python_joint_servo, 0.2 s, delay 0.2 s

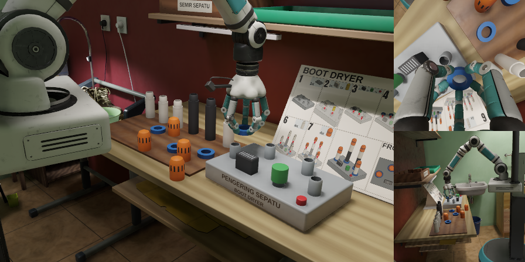R joints -7 36 104 0 41 -6, 588 63 890, 0 0 -100, 97 23 0, 46, tips 0 -30 146, 30 -10 147, 18 26 146, -20 26 146, -29 -10 146. Torso joints 693. Base. Camera -1 -692 1254, 47 80 -37, 87 -50 1
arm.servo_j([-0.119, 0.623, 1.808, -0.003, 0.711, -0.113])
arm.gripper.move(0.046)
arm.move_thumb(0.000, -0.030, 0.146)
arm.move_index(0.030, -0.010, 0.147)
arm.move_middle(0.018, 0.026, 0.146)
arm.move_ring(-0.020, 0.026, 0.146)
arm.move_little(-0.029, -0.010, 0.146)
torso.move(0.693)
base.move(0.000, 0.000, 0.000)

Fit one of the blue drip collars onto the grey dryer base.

arm.servo_j([0.005, 0.696, 1.697, -0.015, 0.749, -0.187])
arm.gripper.move(0.032)
arm.move_thumb(0.000, -0.019, 0.142)
arm.move_index(0.014, -0.004, 0.140)
arm.move_middle(0.008, 0.013, 0.140)
arm.move_ring(-0.008, 0.014, 0.139)
arm.move_little(-0.016, -0.006, 0.141)
